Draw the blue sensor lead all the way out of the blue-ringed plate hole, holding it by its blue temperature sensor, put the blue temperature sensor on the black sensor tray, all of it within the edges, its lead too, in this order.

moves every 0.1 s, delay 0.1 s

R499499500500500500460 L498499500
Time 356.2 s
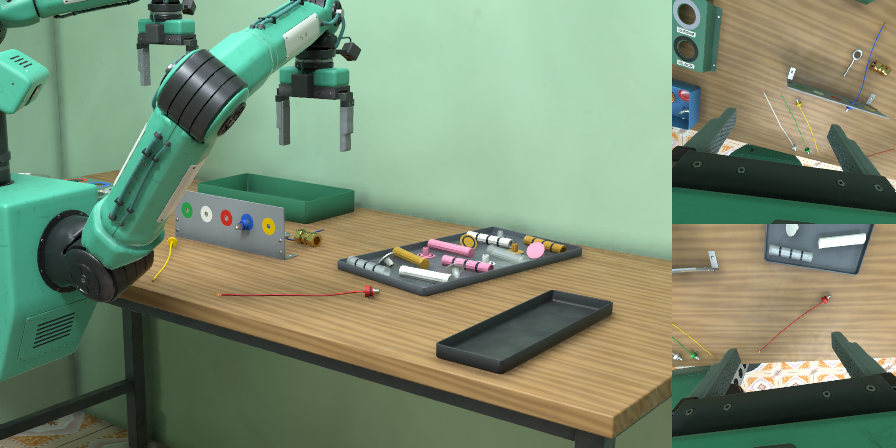C513 R489568690499600500585500447110e454536607 L414552783500600500585501447110e324518766

R496500503500500500460e505502502
R493501508500500500460e512505503
R487503517500501500466e512502508
R481505526500502500500e514499515
R475507535500502499500e514496521
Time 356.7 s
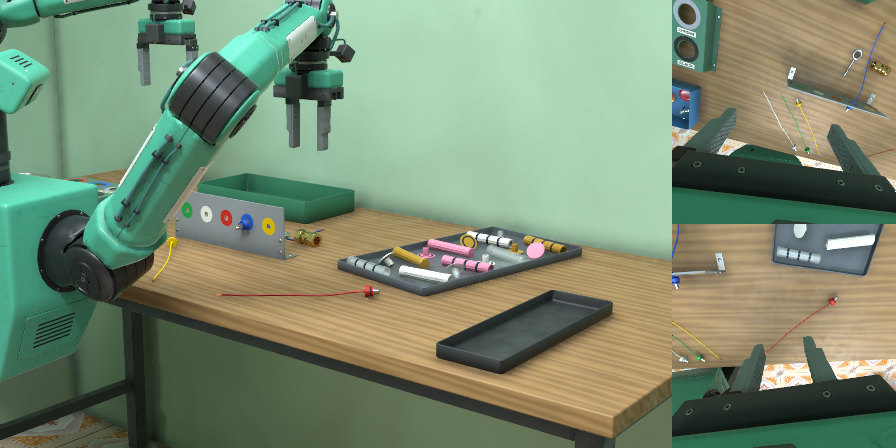C513 R486569695499600499584500446046e457537609 L414552783499600500585501447110e324518766

R472509540500502500500e519497526
R470512542500502500500e522498529
R470514542501502500500e521498532
R470517541501503500500e522500534
R470519540501503500500e524503537
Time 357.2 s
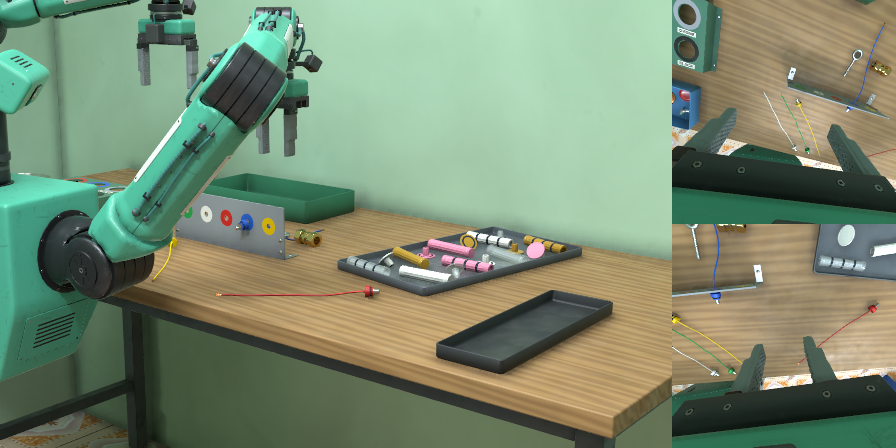C513 R469577719500600499582499442046e468535627 L414552783499600500585501447110e324518766

R472523539501502500500e525506540
R473526538501502501500e525508542
R476529534501502501500e521508540
R479530529501502500500e517509536
R483529523501502500500e511506529
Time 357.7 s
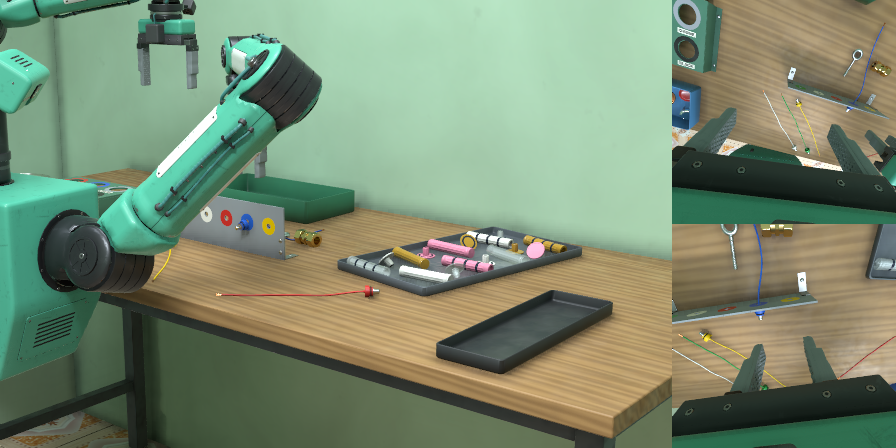C513 R455592738501600499579499439046e479538648 L414552783499600500585501447110e324518766

R487526517e509506523 L499499499
R491520510501501500500e509508516
R495514506e509509511
R497507503e506507507
hold
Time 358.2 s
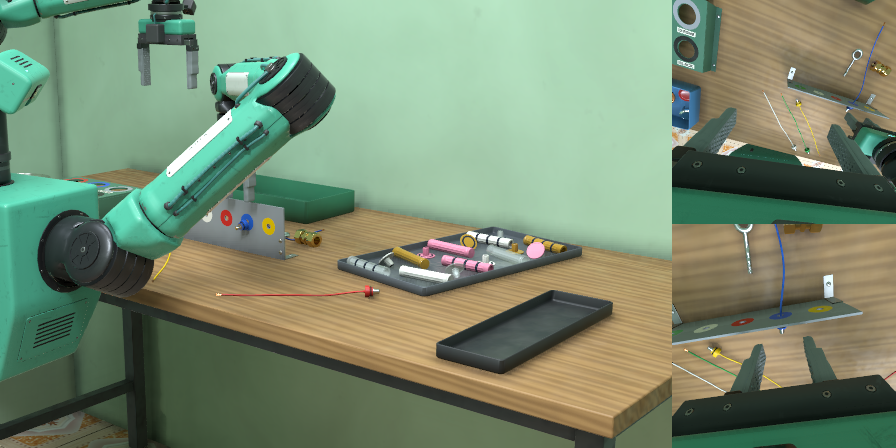C513 R452602743500600500578500437046e482541656 L414552783499600500585501447110e325518766

hold
hold
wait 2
R498498500
hold
hold
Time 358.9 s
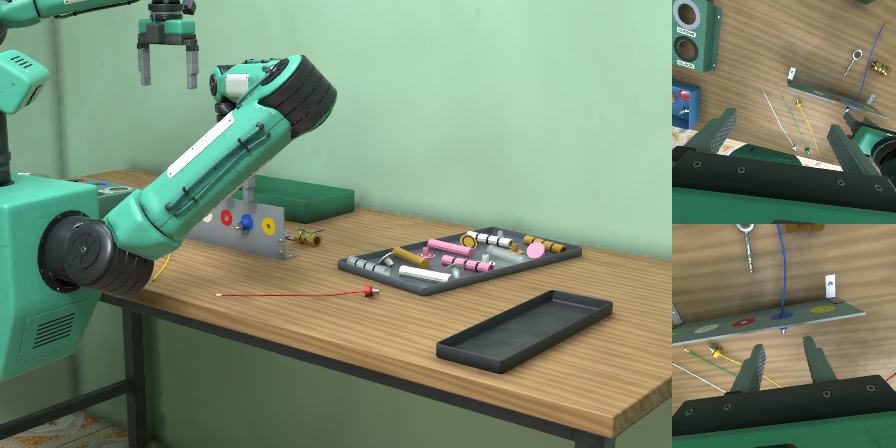C513 R451602743500600500578500437046e483541656 L414552783499600500585501447110e325519766

R499500500
R500505500
R501511501
R502518502
R502523503
R501521502
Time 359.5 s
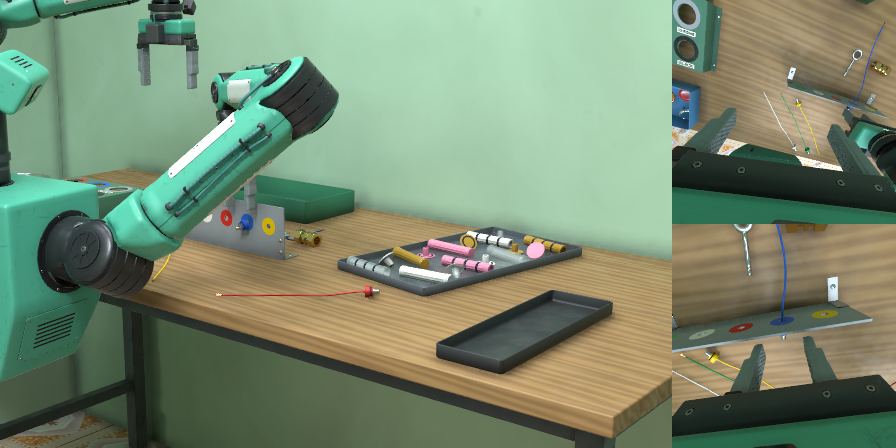C513 R452608744500600500578500437046e484543658 L414552783499600500585501447110e325519766

R500517501
R499512500
R499507500
R499503500
hold
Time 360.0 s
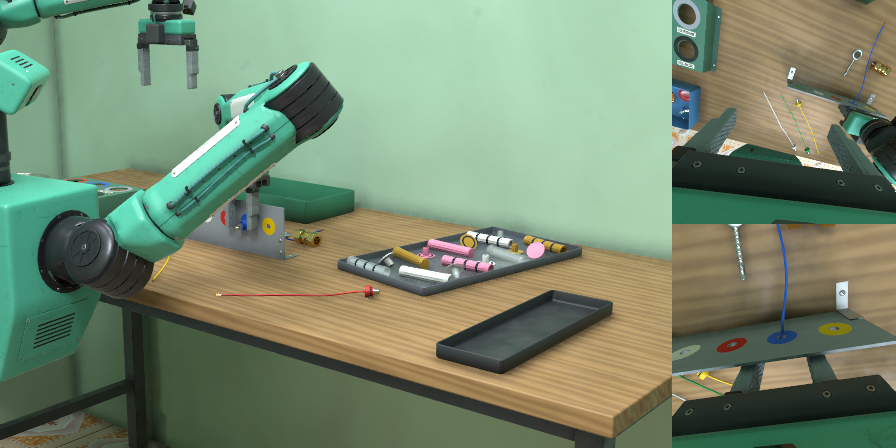C513 R453615745500600500578500438046e485544659 L414552783499600500585501447110e325519766

hold
R499499500500500500460
R499499500500500500460
R499499500500500500460
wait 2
R498499499500500500473
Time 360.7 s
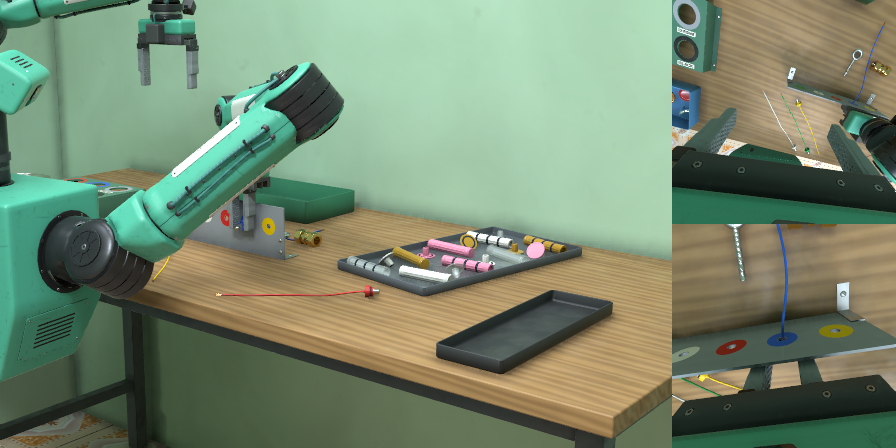C513 R453616745500600500578500438019e485544659 L414552783499600500585501447110e325519766

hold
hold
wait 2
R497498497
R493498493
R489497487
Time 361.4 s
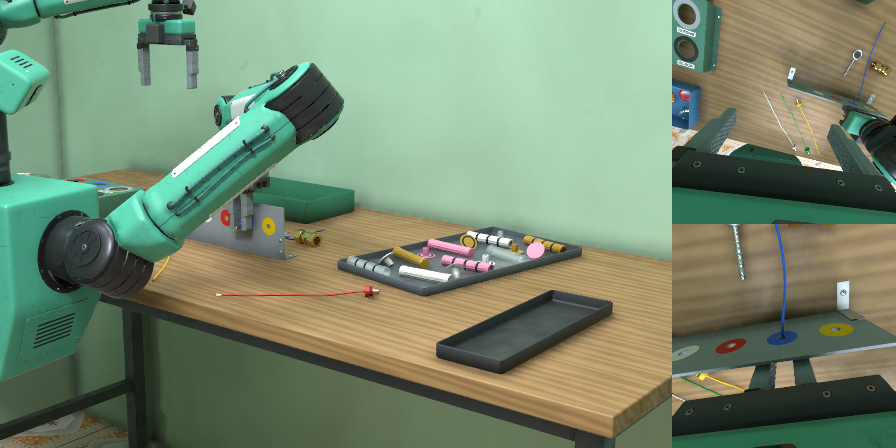C513 R452616744500600500578500438019e485544659 L414552783499600500585501447110e325519766

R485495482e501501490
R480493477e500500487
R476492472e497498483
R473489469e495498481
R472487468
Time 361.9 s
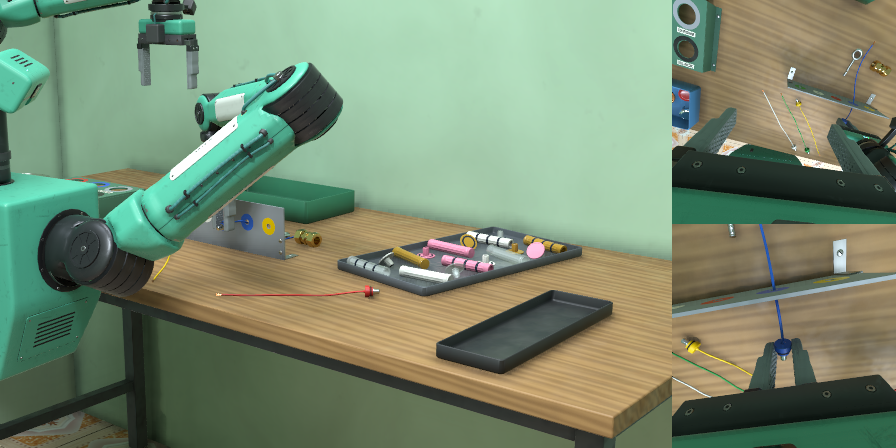C513 R442613732500600500578500437019e484544649 L414552783499600500585501447110e324518766

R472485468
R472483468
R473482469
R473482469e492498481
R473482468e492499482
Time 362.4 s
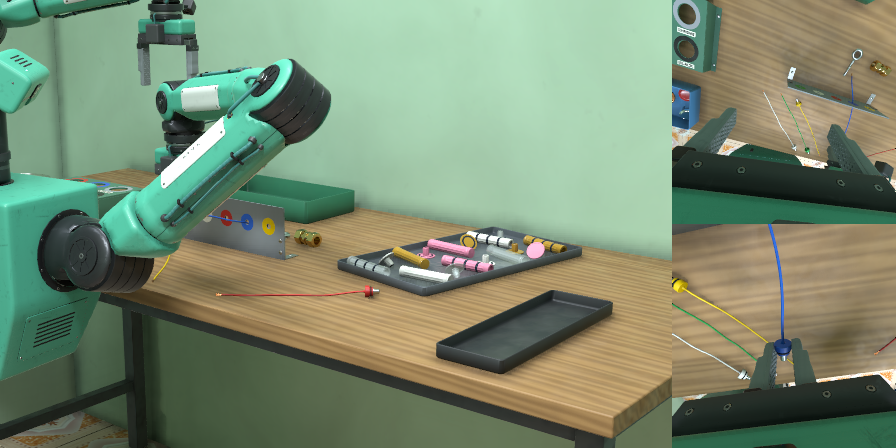C513 R428604714500600501578500438019e479542636 L414552783499600500585501447110e325518766

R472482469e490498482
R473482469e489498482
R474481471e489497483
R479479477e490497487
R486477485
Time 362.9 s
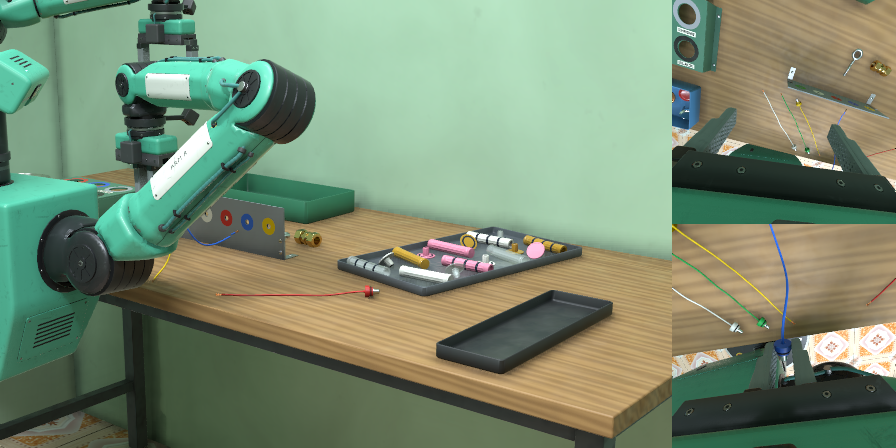C513 R416596699500600501578500437019e475541628 L414552783499600500585501447110e325518766

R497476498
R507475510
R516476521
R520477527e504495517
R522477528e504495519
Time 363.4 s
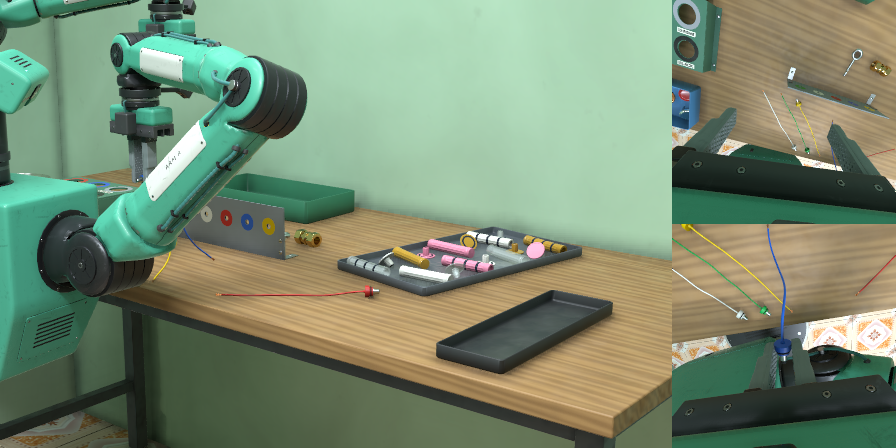C513 R418582702499600500578500438019e473538629 L414552783499600500585501447110e325518766

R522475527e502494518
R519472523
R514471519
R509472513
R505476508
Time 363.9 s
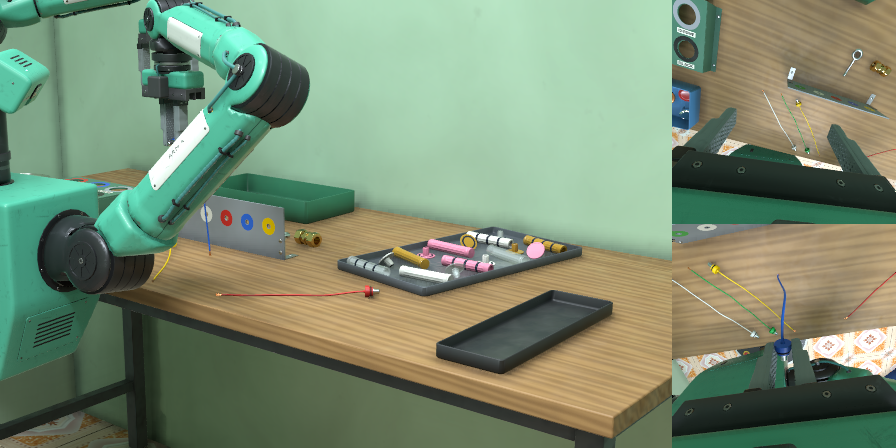C513 R429568715499600500578500437019e472534637 L414552783499600500585501447110e325518766

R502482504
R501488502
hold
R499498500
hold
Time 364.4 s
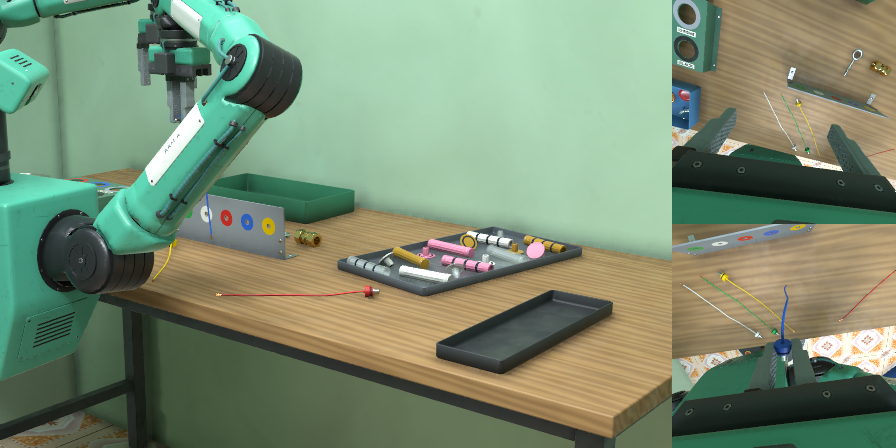C513 R430561717500600500578500437019e470533638 L414552783499600500585501447110e325518766

R498499500
hold
hold
hold
hold
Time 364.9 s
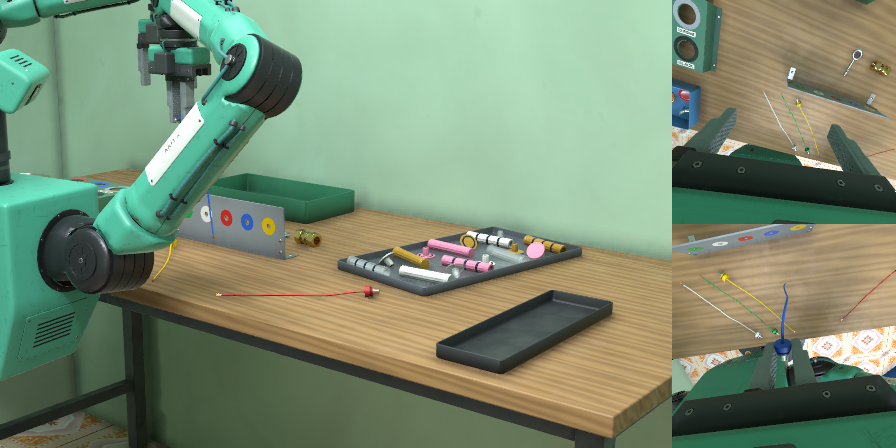C513 R430561717500600500578500437019e470532638 L414552783499600500585501447110e325518766

hold
hold
hold
hold
hold
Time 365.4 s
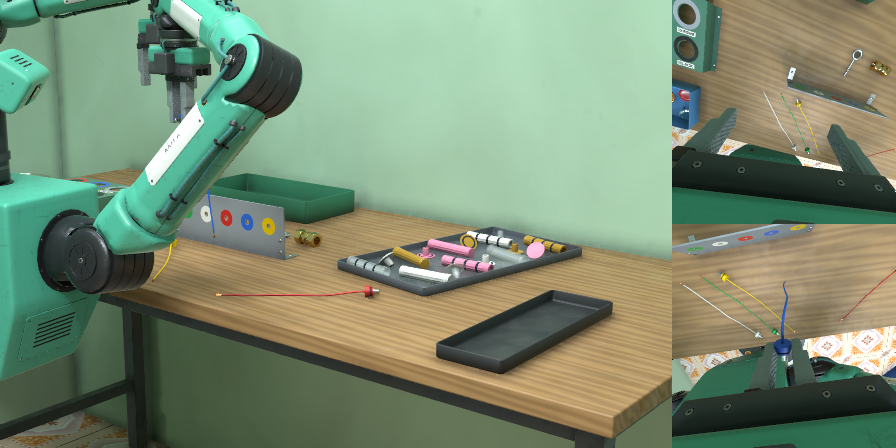C513 R430561717500600500578500437019e470532638 L414552783499600500585501447110e325518766

hold
hold
R501499498
R505499496
R511498493e508509496
R517498490499500499500e510512494
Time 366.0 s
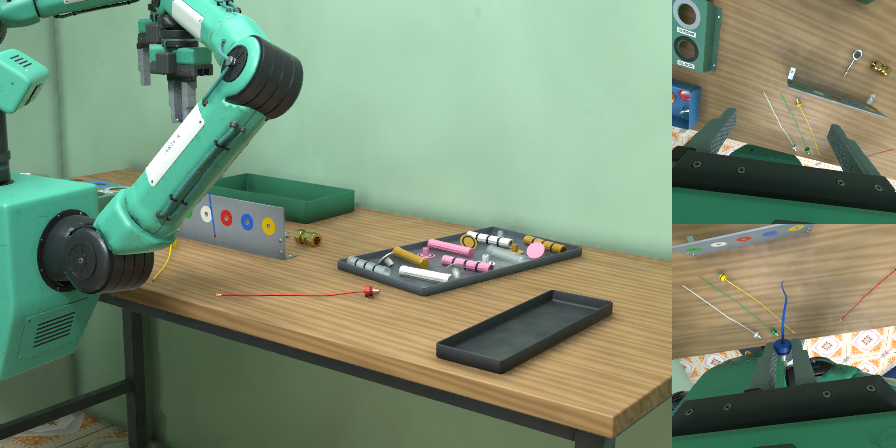C513 R432561716500600500578500437019e472535636 L414552783499600500585501447110e325518766

R523498486e511515490
R528498482500500498500e513518486
R535498479500500498500e515522483
R540497476499500498500e511521480
R543497475499500497500e496512470
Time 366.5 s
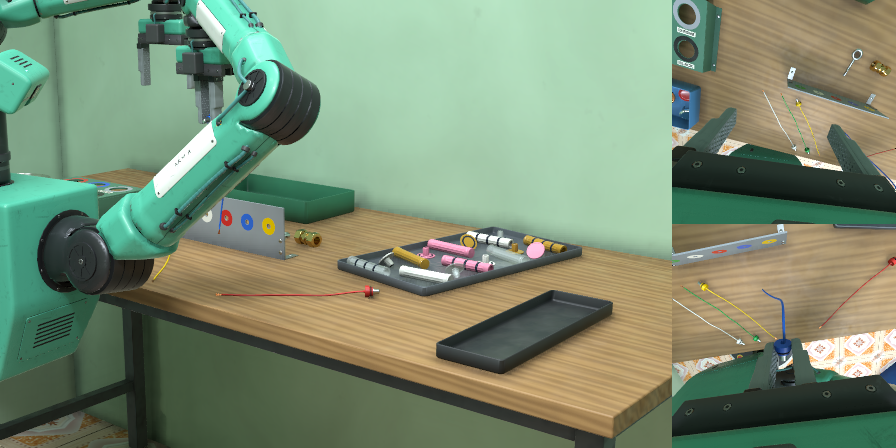C513 R446560708501600500578499437019e478543630 L414552783499600500585501447110e325518766

R544497474e481503462
R544497472500500497500e476499463
R546497473500501497500e477499468
R547497473500501497500e480500475
R546498473499500497500e483501480
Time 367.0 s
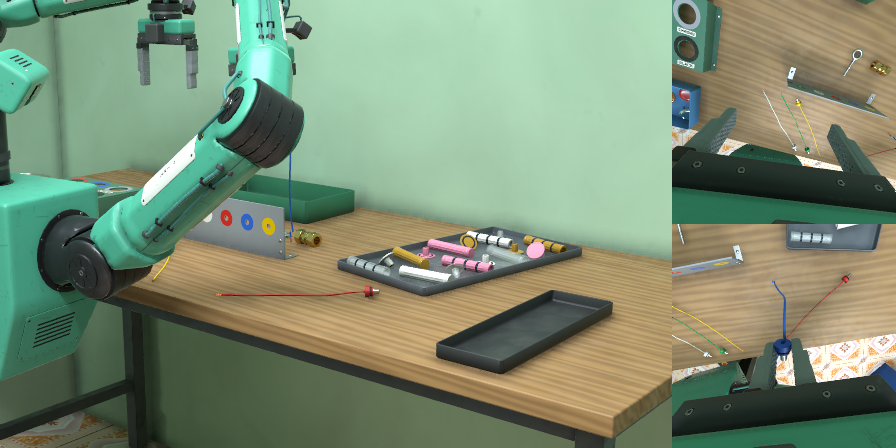C513 R474560693505600499578496437019e469547610 L414552783499600500585501447110e324518766

R546498473499500496500e487501484
R546498473e491502488
R546498473500500497500e490499491
R546499474499500497500e485493493
R545499473499500496500e481486497
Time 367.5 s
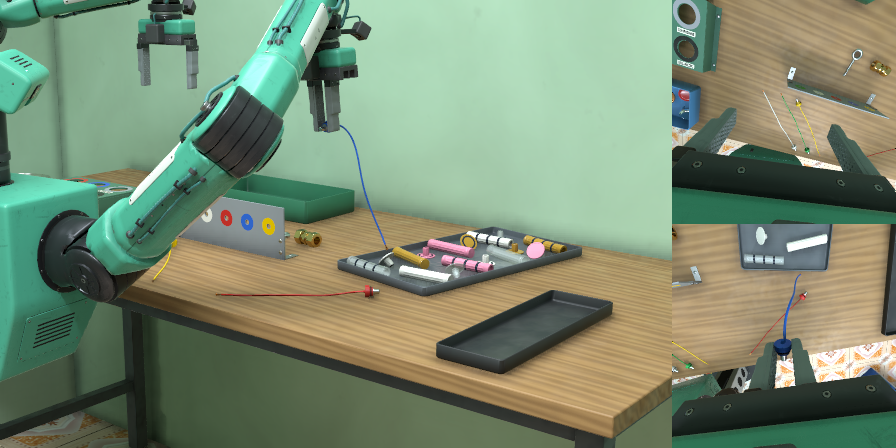C513 R498560681508600499578493437019e465548604 L414552783499600500585501447110e325518766

R545499473e486489500
R546499472500500497500e493492503
R547500473500500497500e499494505
R547500473499501496500e506499506
R546500473499501496500e512504507
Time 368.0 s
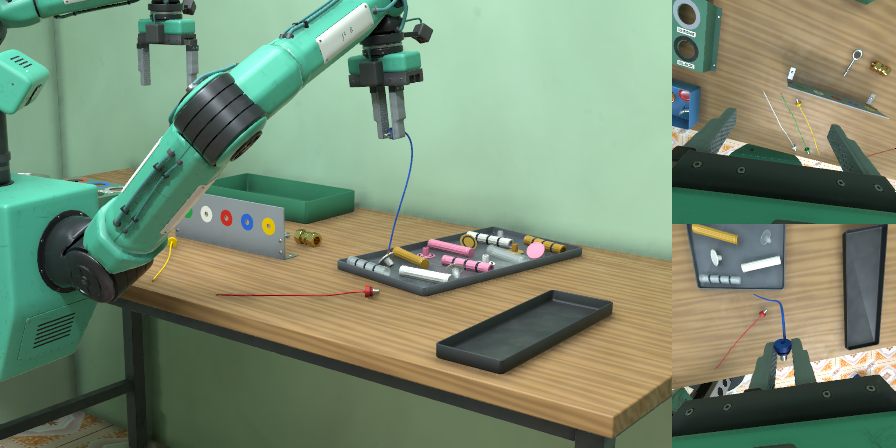C513 R523561667511599499578490438019e460543604 L414552783499600500585501447110e325518766

R546501473500500497500e515506509
R546502473500500497500
R546503473499500497500
R546503474499500497500
R544503475499500496500
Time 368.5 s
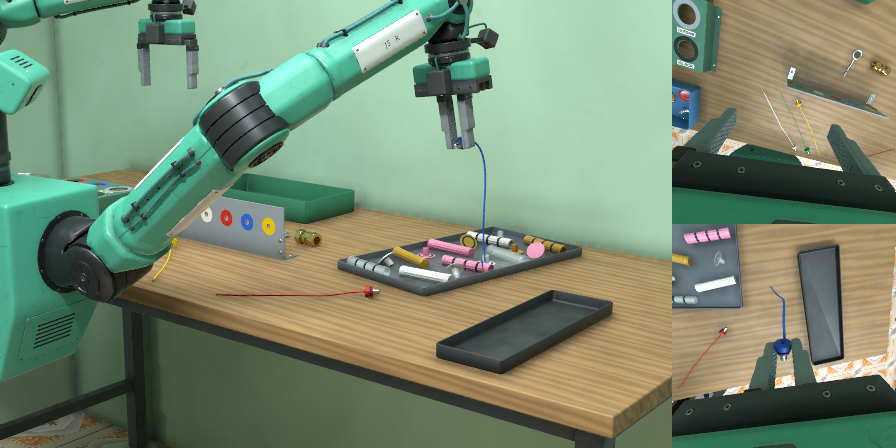C513 R552563651515599498577487438019e470547611 L414552783499600500585501447110e324519766

R542504475
R537504478499500497500
R532504481
R526502486500500497500
R520501489
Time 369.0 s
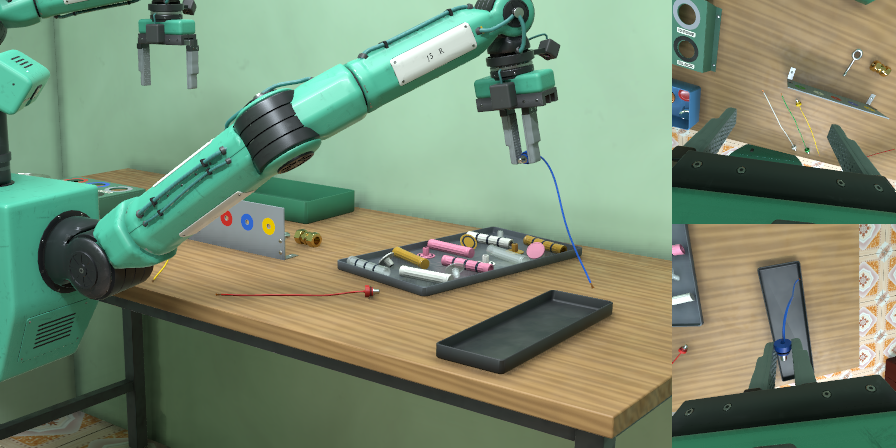C513 R571566641518598497577484438019e479550620 L414552783499600500585501447110e324519766

R512500492
R507499495
R503498498
hold
R498498500500500499500
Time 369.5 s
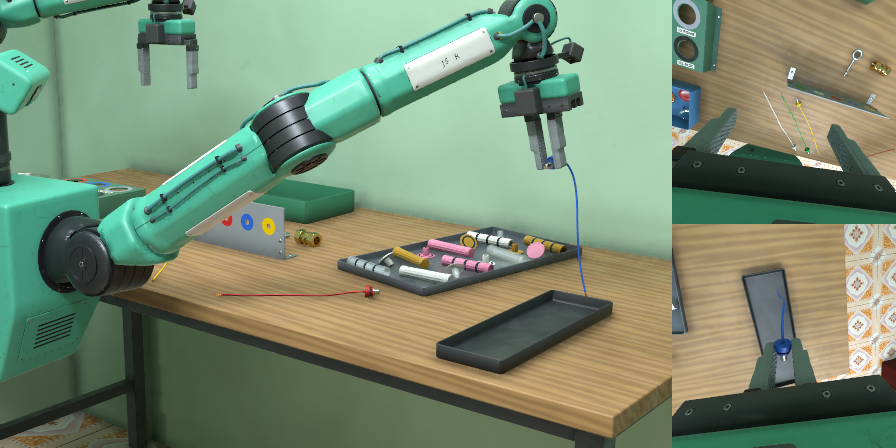C513 R578567637520598497576483438019e483551626 L414552783499600500585501447110e324519766

hold
hold
hold
hold
hold
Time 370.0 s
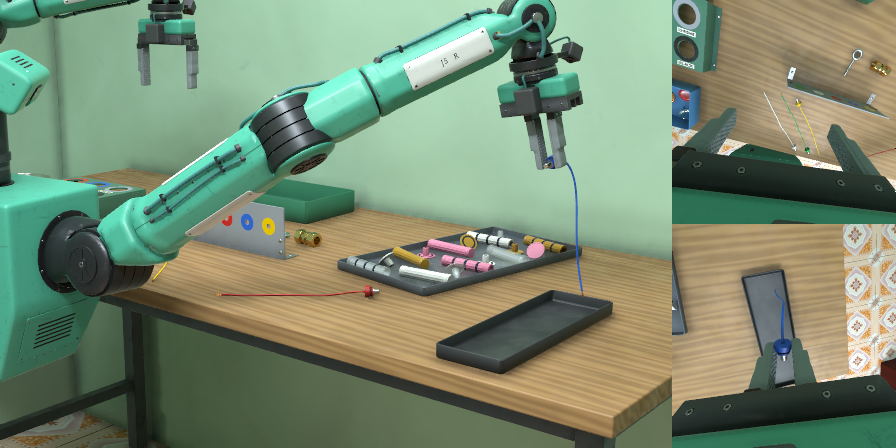C513 R578567637521598497576482438019e483551625 L414552783499600500585501447110e324519766

hold
hold
hold
hold
hold
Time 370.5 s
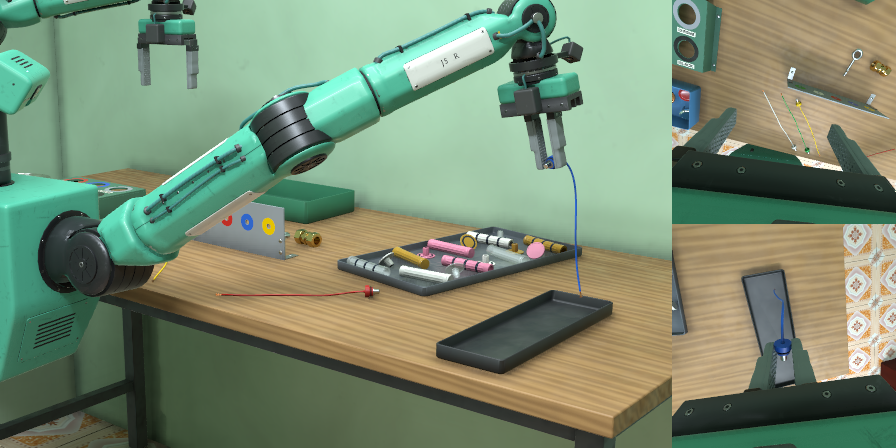C513 R578567637521598497576482438019e483551625 L414552783499600500585501447110e324519766

hold
hold
R498502504
R497505508e498498498
R495510510
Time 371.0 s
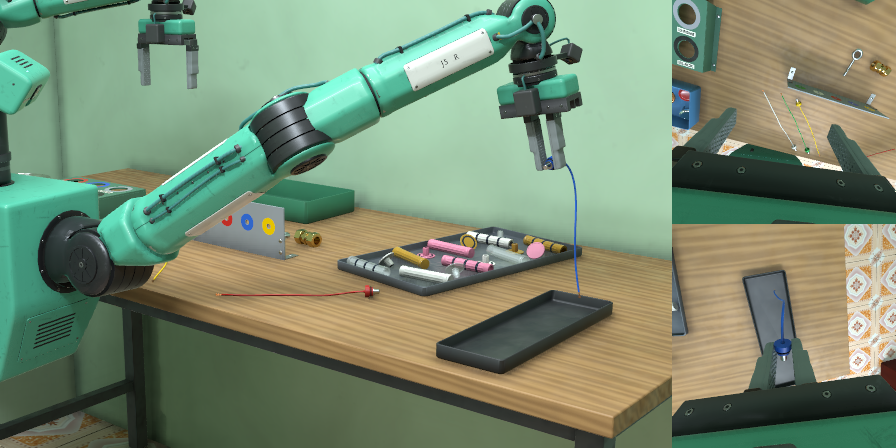C513 R578569639520598497576482438019e482551624 L414552783499600500585501447110e324518766

R492515509500500500500
R488520499500500501500
R485521486501500503500
R482521476501500504500
R480522470501500504500
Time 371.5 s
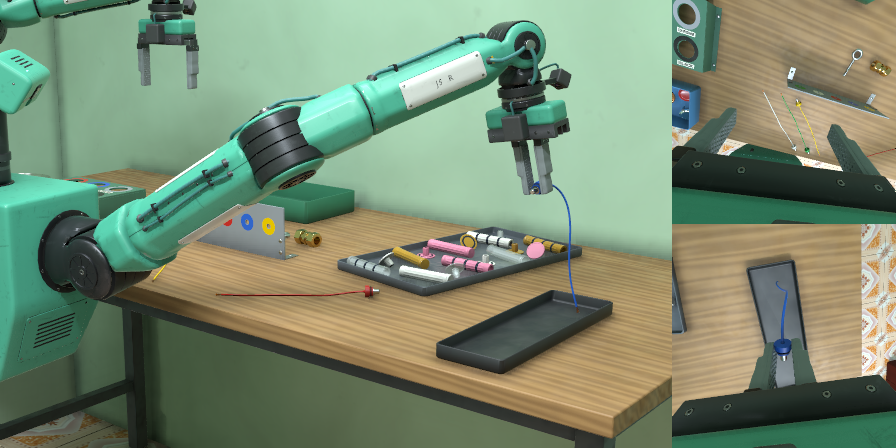C513 R572580636517598498577485438019e478557611 L414552783499600500585501447110e324518766

R478522468500500504500e488519468
R478522468500500504500e487516472
R479523469500500504500e486516474
R480524470501500505500e487516477
R481526471501500505500e486514479
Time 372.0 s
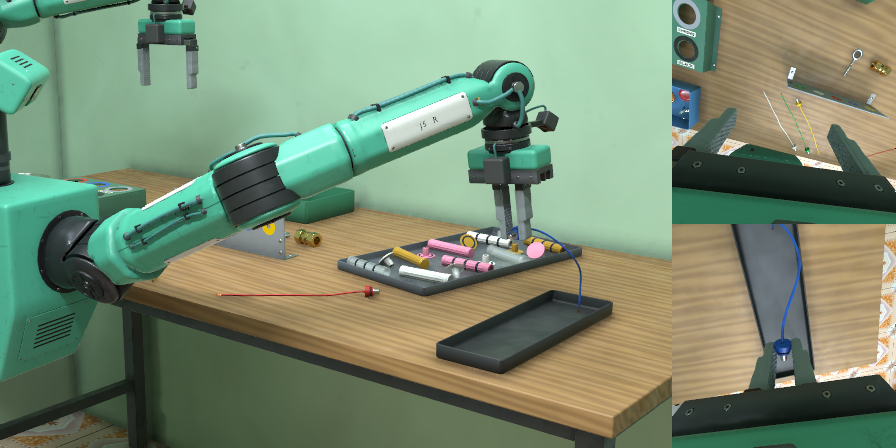C513 R562593619510599499578491438019e471567594 L414552783499600500585501447110e324518767

R481528473500500504500
R482530475500500504500
R484532478500500504500
R487533482500500504500
R489532485501501504500
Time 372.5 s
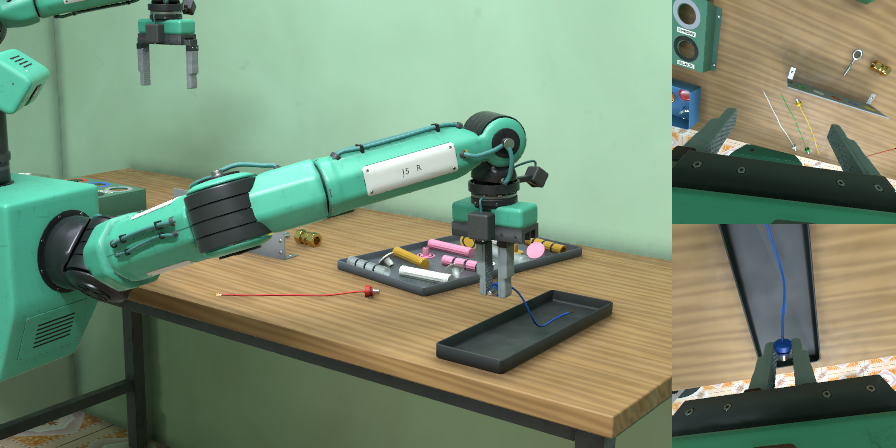C513 R554611606503600499578497438019e463573584 L414552783499600500585501447110e324518767

R491529489
R493525492500500502500
R496520495
R498516497
R498512498
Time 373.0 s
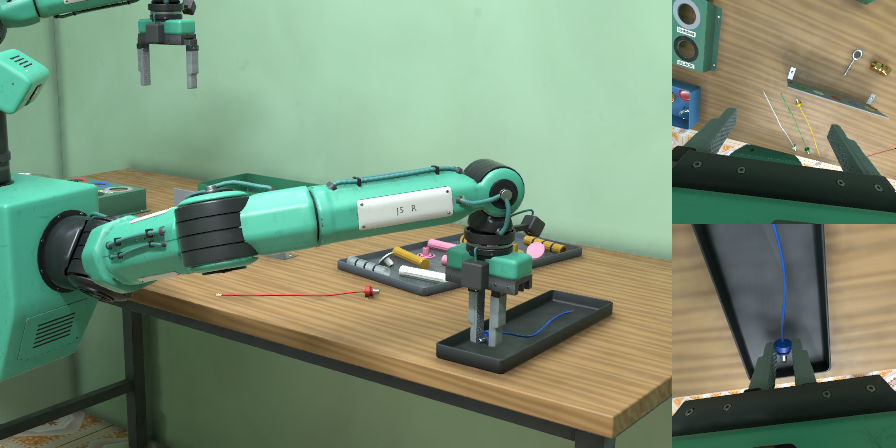C513 R551623602499600500578500437019e461577581 L414552783499600500585501447110e324518767

R498507499
R498502500
hold
hold
hold
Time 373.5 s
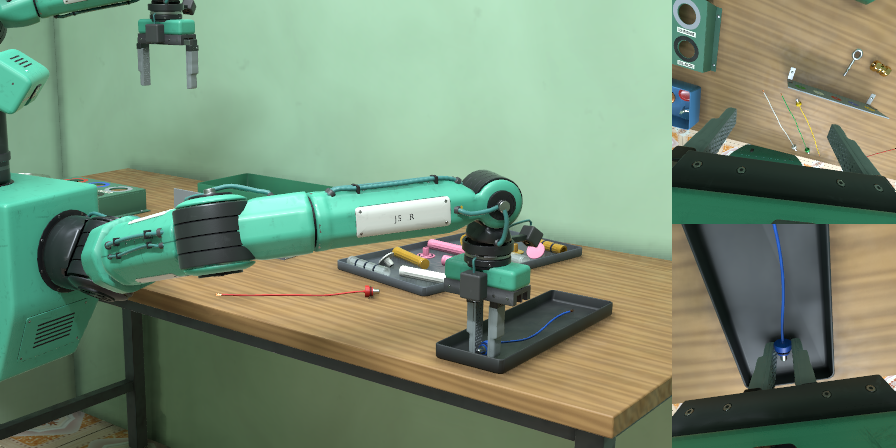C513 R551626602500600500578500437019e460578580 L414552783499600500585501447110e324518767

hold
hold
hold
hold
hold
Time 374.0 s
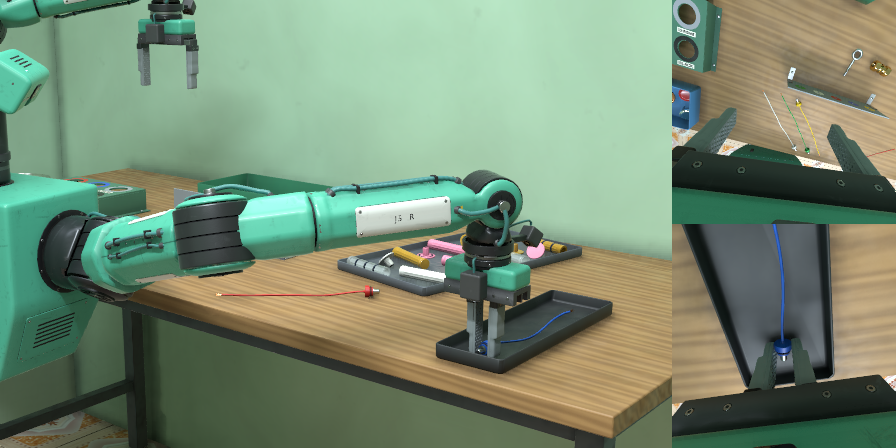C513 R551626602500600500578500437019e460578580 L414552783499600500585501447110e324518767

hold
hold
R499499500
R499498500500500500523
hold
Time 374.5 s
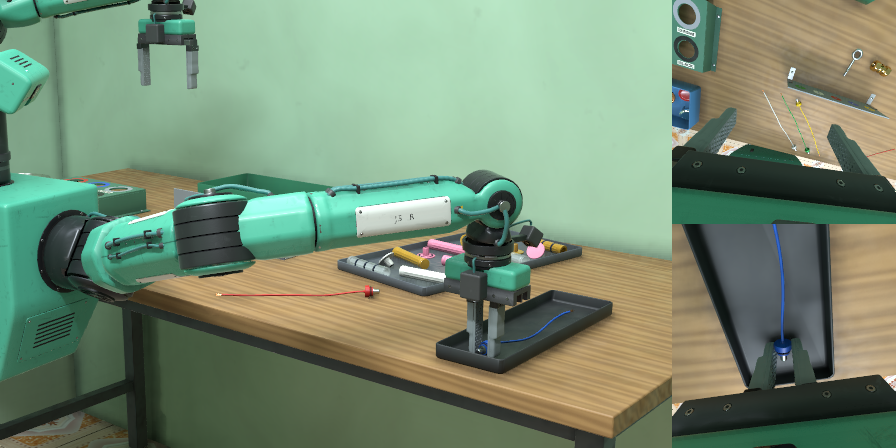C513 R551626602500600500578500437027e460578580 L414552783499600500585501447110e324518767

hold
R499498500
R499497499
R499492499
R499484500
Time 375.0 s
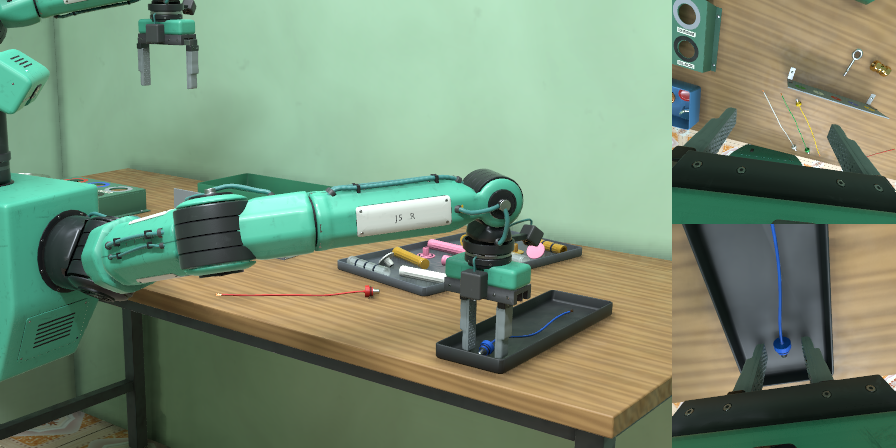C513 R551625602500600500578500437042e460577580 L414552783499600500585501447110e324518767

R499473500e502491505
R498464500e503488507
R498457500e504487508
R499456500e505486510
R499462499e503482511
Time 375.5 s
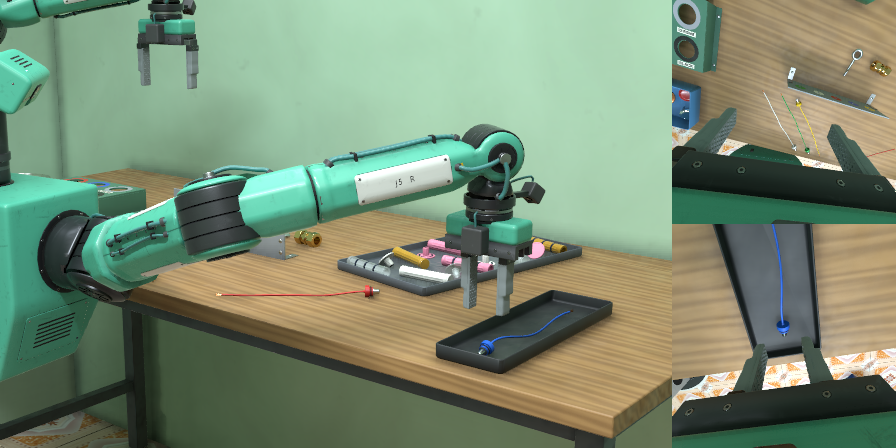C513 R551606602500600500578500437042e461571584 L414552783499600500585501447110e324518767

R498470500e502479512
R498478500e500484509
R499486500
R499493500
hold
